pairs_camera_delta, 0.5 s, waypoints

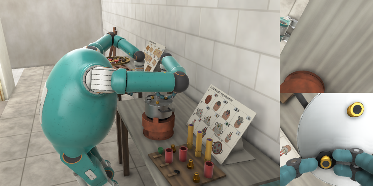R 151 33 1412, 2 94 34, -98 -5 21, 20, tips 0 -20 129, 12 16 131, -12 17 131. L 0 -15 1611, 1 92 39, 67 -30 68, 126, tips 0 95 132, 12 -93 134, -12 -93 134. Base. Camera 769, -2 -93 -37

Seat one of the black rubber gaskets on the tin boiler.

R: position x=+0 y=+5 z=+2 grip=+6 thumb thumb_x=+0 thumb_y=-4 thumb_z=+0 index index_x=+0 index_y=+3 index_z=+0 middle middle_x=+0 middle_y=+3 middle_z=+0 | L: position x=+0 y=+0 z=+0 thumb thumb_x=+0 thumb_y=+1 thumb_z=-1 index index_x=+0 index_y=-1 index_z=+0 middle middle_x=+0 middle_y=-1 middle_z=+0 | base forward=+0 left=+0 turn_left=+0.0
